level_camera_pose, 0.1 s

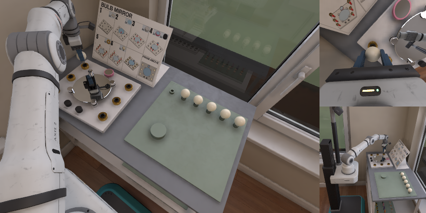R -349 566 674, 0 100 0, 39 0 -92, 44. Base. Camera 671, 7 82 56, 100 -8 0
R413642419500600500539500408044 B500500500

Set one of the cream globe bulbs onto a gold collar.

R413642419500600500539500408034
